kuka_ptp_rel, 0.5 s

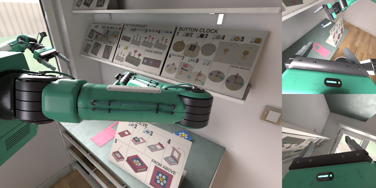R joints 67 80 -81 126 42 -16 4, 579 -273 422, 75 56 -36, -65 54 -53, 110. L joints 75 45 -61 118 -72 58 -23, 498 27 531, 0 -83 -56, -100 1 -2, 110. Torso joints 848. Base. Camera -210 -577 786, 86 18 -48, 20 -98 0

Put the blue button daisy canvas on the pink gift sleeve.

R: PTP_REL {A1 -1.81, A2 -2.57, A3 -0.77, A4 -0.22, A5 -5.82, A6 -9.60, A7 -2.33}
L: PTP_REL {A1 0.02, A2 0.02, A3 0.00, A4 0.07, A5 -0.02, A6 -0.02, A7 0.06}
